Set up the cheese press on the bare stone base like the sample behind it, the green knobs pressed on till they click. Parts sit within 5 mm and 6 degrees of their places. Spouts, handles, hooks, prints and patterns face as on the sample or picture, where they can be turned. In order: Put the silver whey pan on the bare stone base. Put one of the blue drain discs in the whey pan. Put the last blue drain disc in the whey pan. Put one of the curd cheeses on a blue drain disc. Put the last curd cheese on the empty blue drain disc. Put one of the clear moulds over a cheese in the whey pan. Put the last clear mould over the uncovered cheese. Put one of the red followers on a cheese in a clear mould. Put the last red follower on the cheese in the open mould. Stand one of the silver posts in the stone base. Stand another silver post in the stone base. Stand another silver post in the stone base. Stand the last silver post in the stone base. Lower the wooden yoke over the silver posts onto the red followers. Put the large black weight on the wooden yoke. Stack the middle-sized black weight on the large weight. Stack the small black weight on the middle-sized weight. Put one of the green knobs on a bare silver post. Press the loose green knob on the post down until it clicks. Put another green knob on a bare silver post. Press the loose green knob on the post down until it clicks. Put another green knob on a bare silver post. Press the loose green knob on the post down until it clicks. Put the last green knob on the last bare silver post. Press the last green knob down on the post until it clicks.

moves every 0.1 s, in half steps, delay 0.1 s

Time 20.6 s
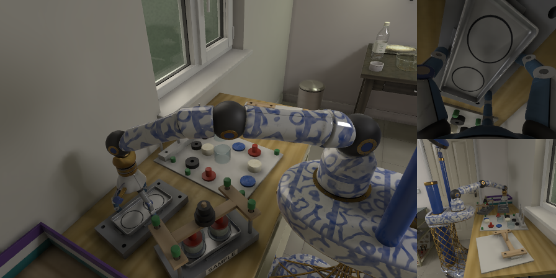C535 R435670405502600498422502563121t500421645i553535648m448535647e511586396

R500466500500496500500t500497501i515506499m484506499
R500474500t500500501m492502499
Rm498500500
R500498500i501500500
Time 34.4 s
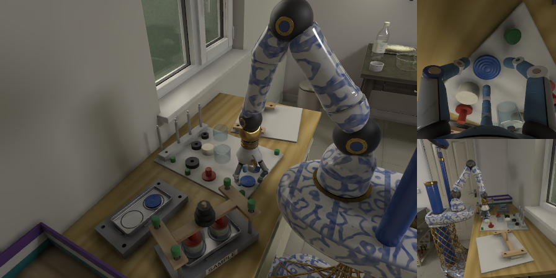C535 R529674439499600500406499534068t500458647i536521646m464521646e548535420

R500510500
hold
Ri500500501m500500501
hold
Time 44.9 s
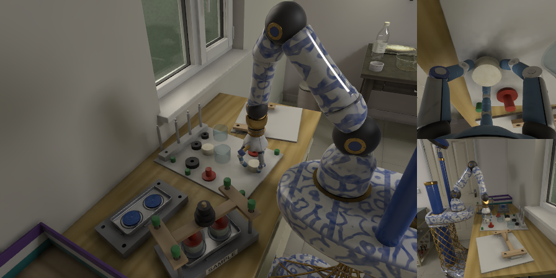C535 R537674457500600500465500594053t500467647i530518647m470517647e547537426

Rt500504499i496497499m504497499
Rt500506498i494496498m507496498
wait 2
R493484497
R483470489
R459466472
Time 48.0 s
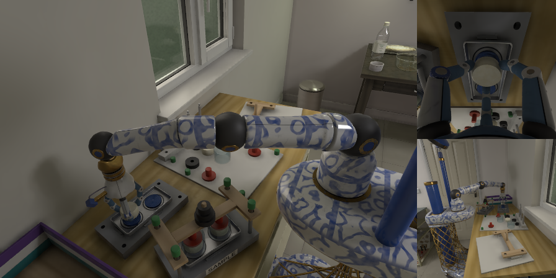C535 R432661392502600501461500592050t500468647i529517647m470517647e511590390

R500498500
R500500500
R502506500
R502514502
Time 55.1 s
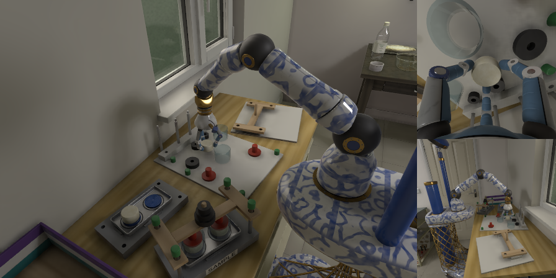C535 R490666484499600495400499508051t500467647i529517646m472516647e533557437

R460474431
R453488418500504498500e482494447
R447494412500504498500e479500443
R447496410500504500500e480502447
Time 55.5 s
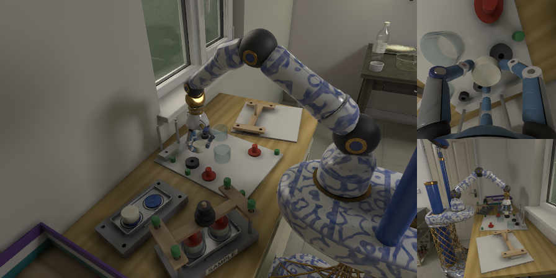C535 R481660470499600495401500511051t500467647i529517646m471516647e531553427

R447496412500504500500
R447496410500506500500
R447496410
R447496410500504500500
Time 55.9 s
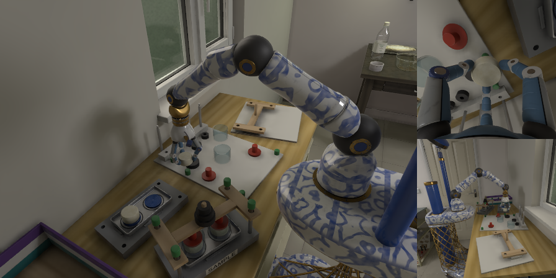C535 R469659450499600495401500515051t500467647i529517646m471516647e527554415

R447496412500506500500
R447498412
R449500409498504500500
R449504413498504500500
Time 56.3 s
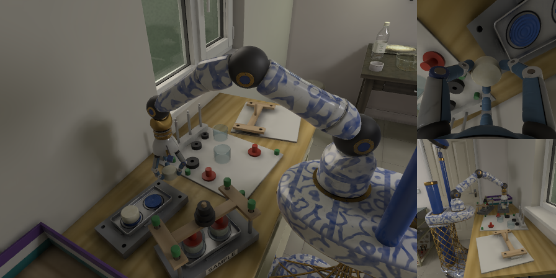C535 R457658430500600495402501518051t500467647i529517646m471516647e523557405

R453508420500504500500
R463514439
R477516460500502502500
R490510482498502502500
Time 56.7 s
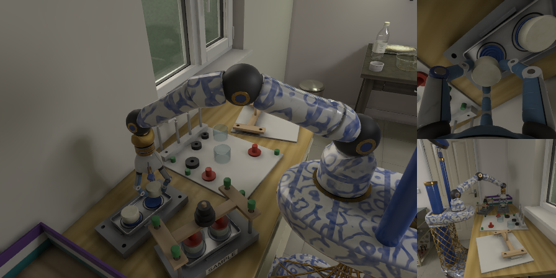C535 R447660413500600495402501521051t500467647i529517646m472516647e519564398

hold
hold
R500506502
R500514502
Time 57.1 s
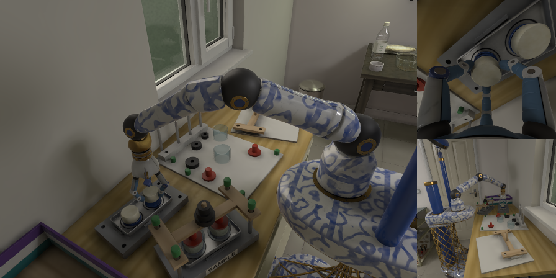C535 R446662410499600495402500522051t500467647i529517646m472516647e518566397

R500518502
R500516500
R500508500
hold
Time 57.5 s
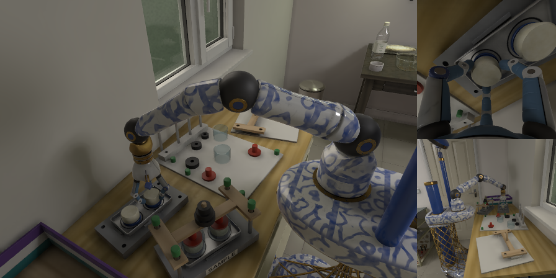C535 R445665411499600494402500521051t500467647i529517646m472516647e517568397

hold
Rt500503499i497499499m503498499
Rt500499500i499500500m501500500
R500500500500502500500i501500500m499500500
Rt500498500i502501500m499501500
Rt500498500i502501500m498501500
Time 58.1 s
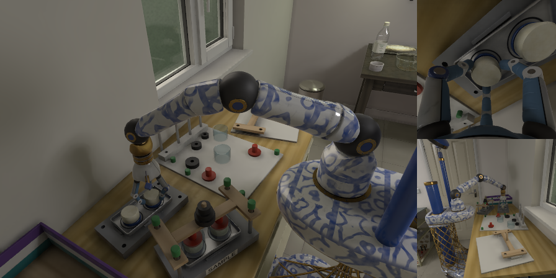C535 R445666411499600494402500522053t500465647i530518647m471517647e517568397

R500496500t500497500i503502500m497502500
R500478500t500492500i507504500m492504500e504492491
R500460502500498500500t500488500i511506500m489507500
R508454506t500488500i511506500m489506500
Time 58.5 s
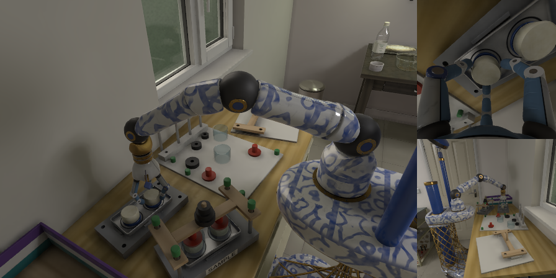C535 R445664411499600494403500522060t500462647i533519647m467519647e518567396

R519458518
R537468539
R556478559502502500500
R568486573
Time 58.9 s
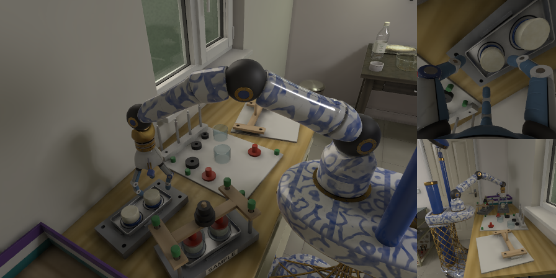C535 R450655415499600495402500521083t500450647i543525647m457525647e522559398

R573494578
R573498578502500498500
R573500576503502497500
R573504576
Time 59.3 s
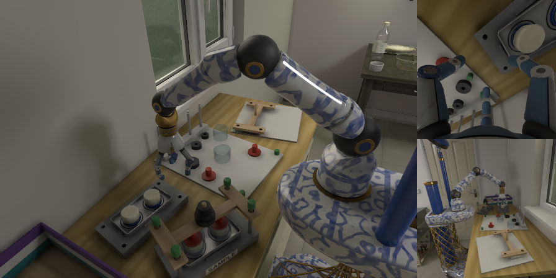C535 R466653432499600496403500522084t500450647i544525647m457525647e529549404

R575506577502502500500
R573506578e521482528
R573506576503502497500e519488529
R573510576e518490535
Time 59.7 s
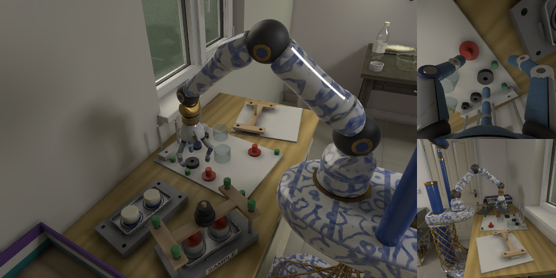C535 R482655449499600497403499524084t500450647i544525647m457525647e535543412

R573510578e517492539
R570514574502502500500
R565518567
R549520552502500500500
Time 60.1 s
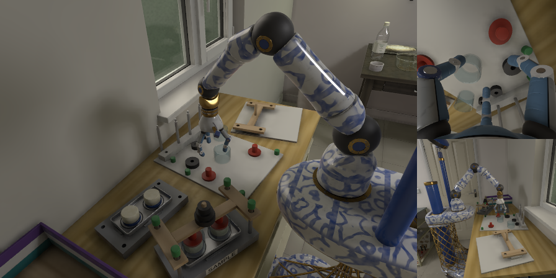C535 R498657466499600499403500525084t500450647i544525647m457525647e539542420

R532520534
R516512515
R505504503
R500500500
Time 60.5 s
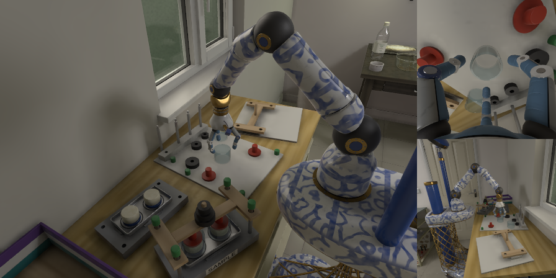C535 R506661474500600499403500525084t500450647i544525647m457525647e540543426

hold
R498502500t500503500i498499500m502499500
R498514500t500505500i496497500m504498500
R498526500
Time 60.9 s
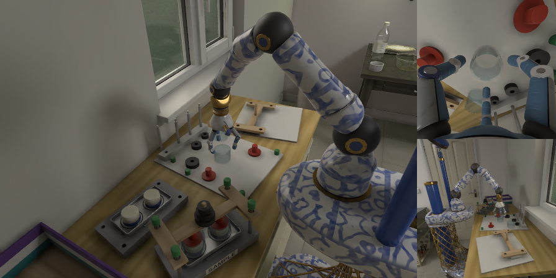C535 R506662474500600500403500525083t500451647i543525647m457524647e540543426

R500532500t500505500i496497500m504498500
R500530500t500505500i496498500m504498500
R500518500t500505500i495498500m505497500
Rt500505500i495498500m505497500
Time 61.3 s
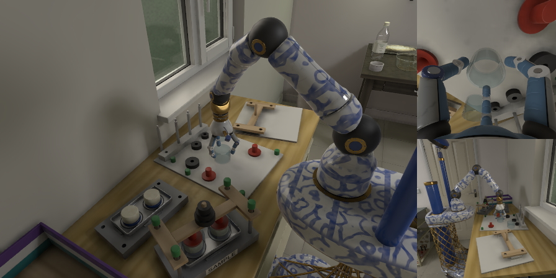C535 R506668474500600500403500525071t500457647i538522647m462522647e538546429

Rt500506500i496498500m505497500
Rt500501500i499500500m501499500
Rt500504499i495497499m506497498
Rt500507498i491494498m510494497
hold
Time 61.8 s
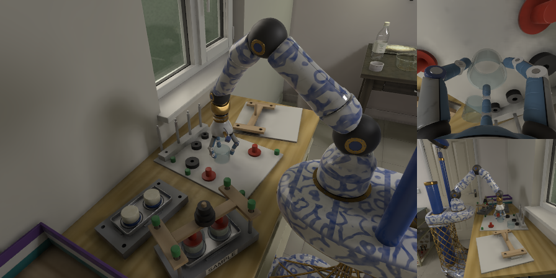C535 R506669474500600500403500525066t500460647i536521647m464521647e537547429

Ri491495498
R500496500
R497478497
R489460488
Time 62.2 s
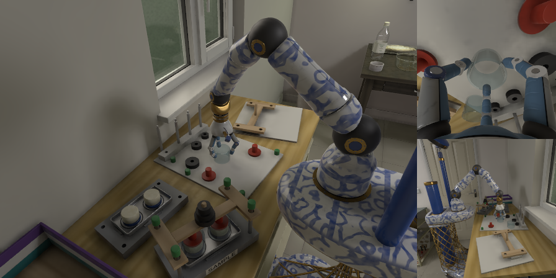C535 R506668474500600500403500525065t500460647i536520646m465521647e537547429

R473452469
R452450449500502500500
R438456434
R430466426500502498500
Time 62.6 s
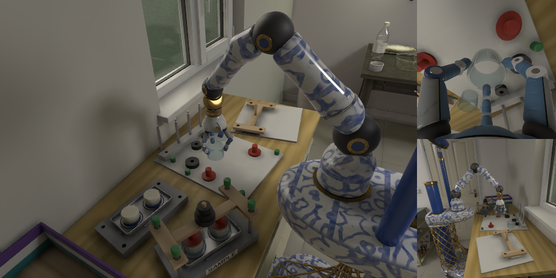C535 R498657466500600500403500526065t500460647i536520646m465521647e539542422

R427474422e481506445
R425480421500502500500
R425482421
R425486421500502500500
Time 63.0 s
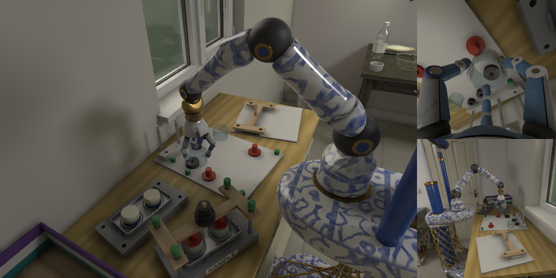C535 R481652448500600500404501527065t500460647i536520646m465521647e535543410

R425488421
R425490421500502500500
R427492420
R426494418
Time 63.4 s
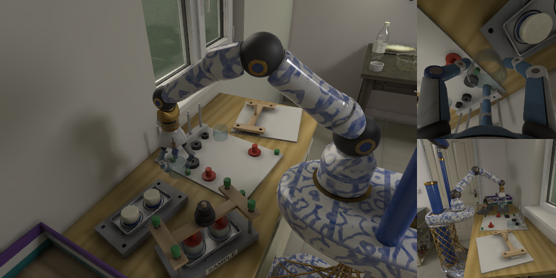C535 R464649430501600500404501529065t500460647i536520646m465521647e530548402

R427496420498502502500
R430502428
R446508444i491496498m508494498
R465514463500500500500
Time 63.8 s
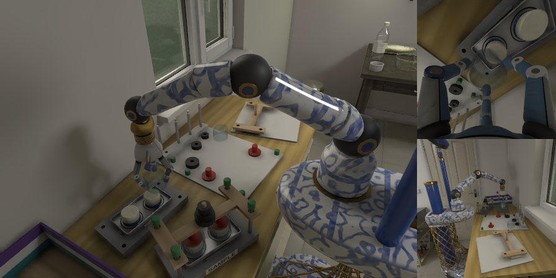C535 R449649414501600500404501530065t500460647i536520646m465521647e523557395

R484510483
hold
hold
R502498500
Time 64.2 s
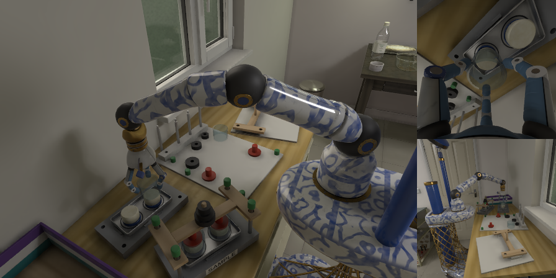C535 R445651410501600500404501530065t500460647i535521646m465520647e520563394

R502500500
R502506500
R502514502
R502518500
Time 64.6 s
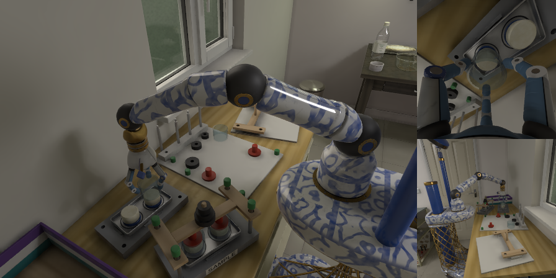C535 R446652410501600500404501530065t500460647i535521646m465520647e520562394

R500520500
R500528500e494514491
R500538500
R500536500
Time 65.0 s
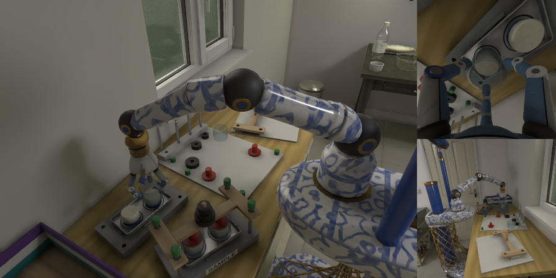C535 R446658410501600500404501529065t500460647i535521646m465520647e519565393

R500526502
R500512500
hold
hold
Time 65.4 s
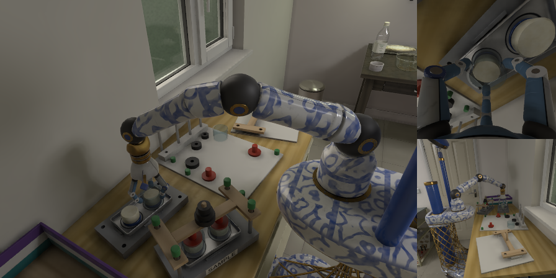C535 R446662410501600500404501530065t500460647i535521646m465520647e517567393

hold
R500500502500502500500t500504499i496497499m504497499
Rt500501500i499500500m501500500
Rt500499500i501501500m499500500
R500498500500502500500t500498500i501501500m499501500
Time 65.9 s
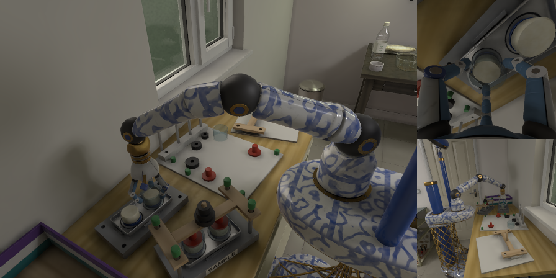C535 R446663410501600500405501530066t500460647i535521646m464520647e517567393

Rt500498500i502501500m498501500
R500496500t500497500i503501500m498501500
R500480500500498500500t500492500i507504500m493504500
R500464500t500491500
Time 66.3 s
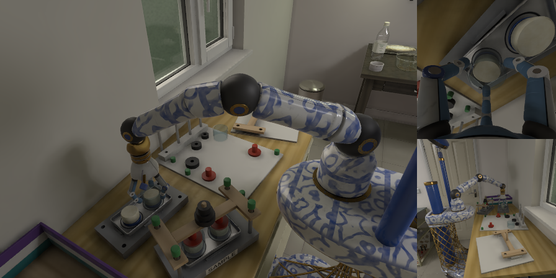C535 R446662410501600500405501531070t500457647i537522646m462522647e518567393

R506458507500498500500i505503500
R513462520t500497500i503501500
R525470546
R538480567
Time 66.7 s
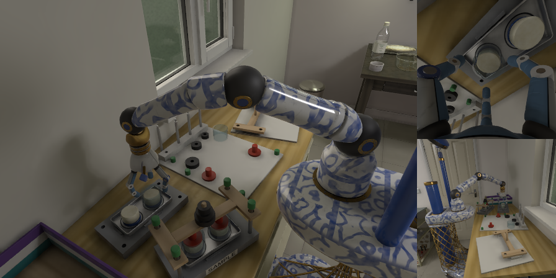C535 R447654412501600500405501530085t500449647i543525646m456525647e520562394

R545488580500502500500
R549494587
R551498589
R551500591
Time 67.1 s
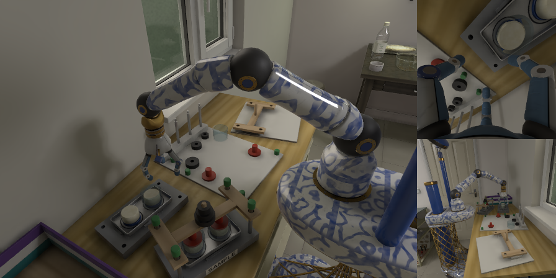C535 R456651429500600500405501531085t500449647i544525646m456525647e524555401

R551502591e514486536
R551504589500502500500
R551504587
R551504591
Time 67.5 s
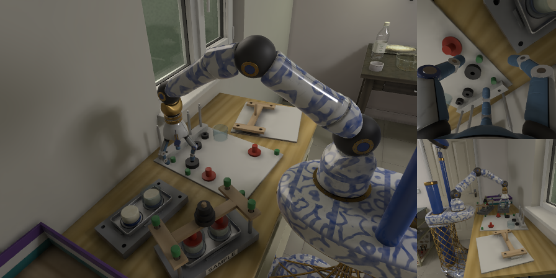C535 R468652449500600499405500531086t500449647i544525646m456525647e528551410

R551506591
R549508589502502500500
R549508589
R551508589500502500500
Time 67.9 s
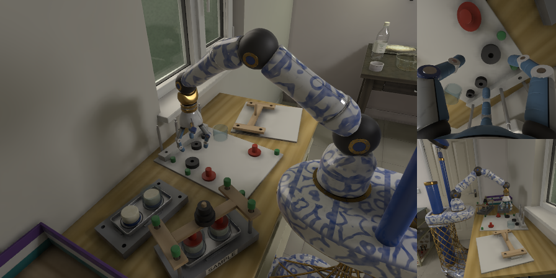C535 R479653469500600500405500532086t500449647i544525646m456525647e531550421

R551508589e509512547
R549510589
R549512587
R549512587
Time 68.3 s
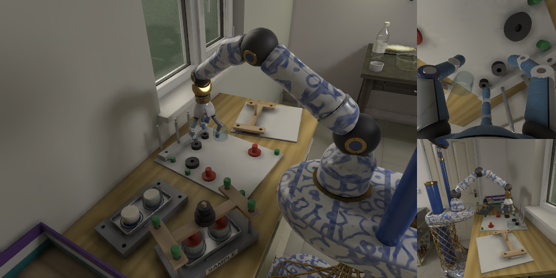C535 R491655489500600500405500533086t500449647i544525646m456525647e533553433

R548514585500502502500
R545516580
R534518560
R523520538
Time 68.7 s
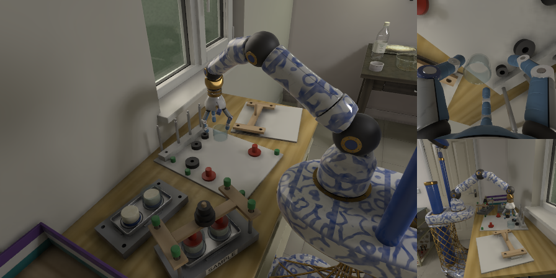C535 R501658508500600499406500533086t500449647i544525646m456525647e537559445

R510512518
hold
hold
hold
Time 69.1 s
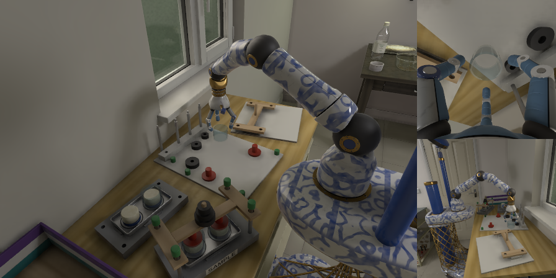C535 R505661513500600500406500533086t500449647i544525646m456525647e538562449

R502514500t500503500i497499500m503499500
R502528500t500505500i495498500m504498500
R502532502m504498500
R502530500t500505500i496497500m504498500
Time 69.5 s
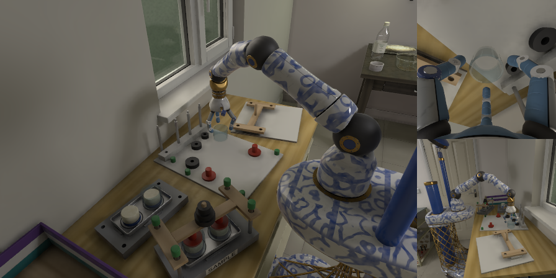C535 R505664513500600500406500533082t500451647i542525646m458524647e538563450

R500518500t500505500i496497500m504498500
Rt500505500i496497500m504498500
Rt500505500i496498500m504497500
Rt500505500i496498500m504497500
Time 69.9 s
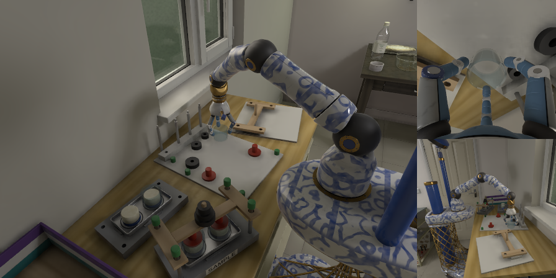C535 R505668513500600500406500533071t500457647i537521646m462522647e537565451

Rt500506500i496498500m504497500
Rt500502499i498498499m503499499
Rt500505498i493496498m507496498
Rt500507498i491494498m509494498
hold
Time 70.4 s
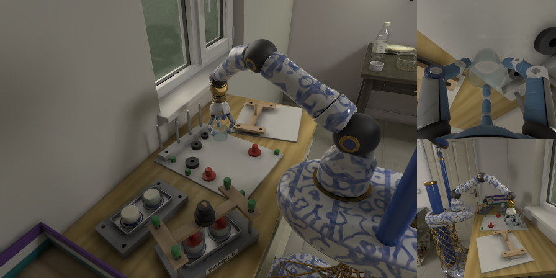C535 R505668513500600500406500533065t500460646i535520646m464521646e537565451

hold
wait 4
R496484493
R490470482
R476464458
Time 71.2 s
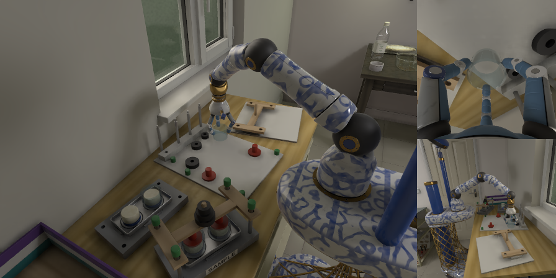C535 R504666512500600500406500533065t500460646i535520646m464520646e537564450

R463464437e484468448
R454466422
R448470413
R447474412
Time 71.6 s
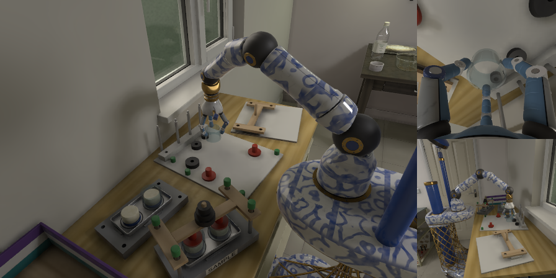C535 R495659498499600500406499534065t500460646i535520646m464520646e535557440

R447476412500498498500
R447478412
R447480410
R447482410
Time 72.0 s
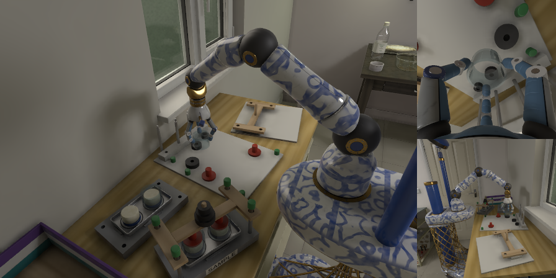C535 R483654478500600500405500533065t500460646i535520646m464520646e532552427

R445482410
R445482410500498500500
R447484410e486502448
R447484412e487506450
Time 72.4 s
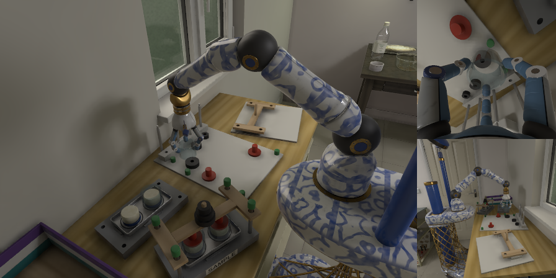C535 R471650458500600500405500532065t500460646i535520646m464520646e530550416

R447484412e488508456
R445486410e486512458
R447488410e485516460
R447488410500498500500e483522461
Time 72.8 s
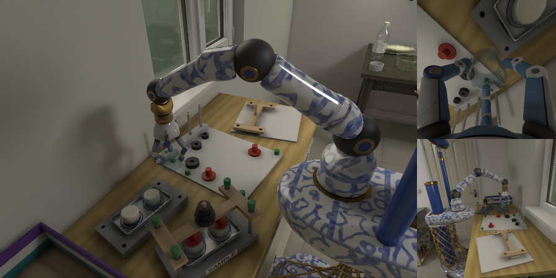C535 R459647437500600500405500532065t500460646i535520646m464520646e526552405

R445488410
R445492410
R445494410
R445498410
